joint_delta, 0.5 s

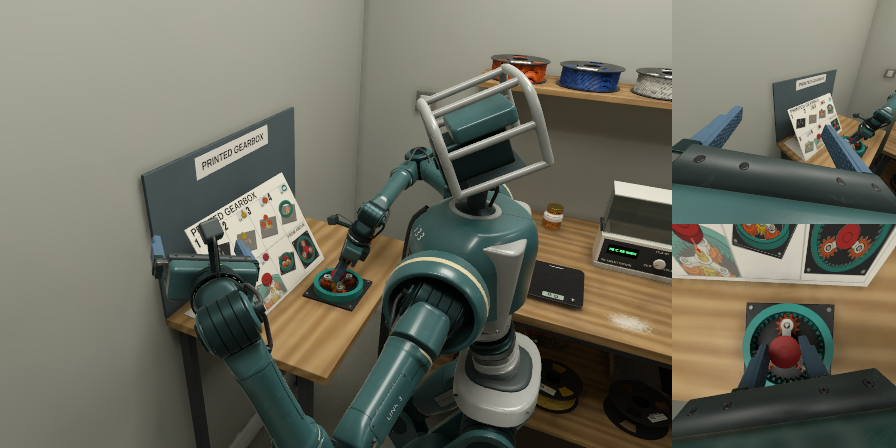R joints 89 53 -103 137 -124 75 77, 380 -155 880, 39 8 -92, 22 -97 1, 41. L joints 21 63 47 104 -63 83 -34, 371 421 1272, 72 -69 -7, -68 -69 -24, 110. Torso joints 354. Base. Camera -56 929 1653, 34 -82 -47, -92 -39 3

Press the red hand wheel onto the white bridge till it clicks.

R482498489491479489501490 L501502497499500498500500 T499 B500500500
